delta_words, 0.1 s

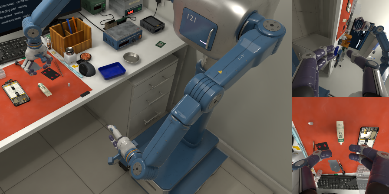R -384 934 1023, -2 100 2, -71 0 -70, 38, tips 0 -28 129, 12 27 131, -12 27 131. L -22 919 689, -51 27 81, -33 -94 10, 30, tips 0 24 146, 12 -23 147, -12 -23 147. Camera 1804, 8 71 70, 99 -12 0

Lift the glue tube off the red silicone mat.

R down 17 tipaway 0 open 1t500500500i500500500m500500500 L left 1 down 16 near 2 tipaway 0 close 1t500500500i500500499m500500499
